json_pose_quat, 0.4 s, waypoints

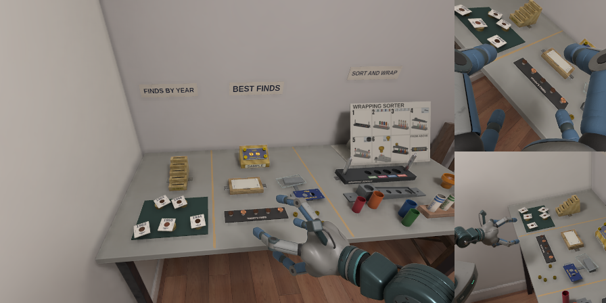R 360 227 966, 42 81 -41, 77 -56 -31, 120, tips 0 -69 158, 70 0 158, 0 70 158, -70 0 158. Base. Camera 18 203 1398, 75 38 -55, 45 -89 0
{"arm": {"position": [0.360, 0.227, 0.966], "rotation": [0.358, -0.783, -0.305, -0.408], "gripper": 0.120, "thumb": [0.000, -0.069, 0.158], "index": [0.070, 0.000, 0.158], "middle": [0.000, 0.070, 0.158], "ring": [-0.070, 0.000, 0.158]}, "base": [0.000, 0.000, 0.000]}

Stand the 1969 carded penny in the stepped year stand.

{"arm": {"position": [0.355, 0.302, 0.984], "rotation": [0.342, -0.821, -0.217, -0.402], "gripper": 0.111, "thumb": [0.000, -0.067, 0.157], "index": [0.067, 0.000, 0.157], "middle": [0.000, 0.067, 0.157], "ring": [-0.067, 0.000, 0.157]}}
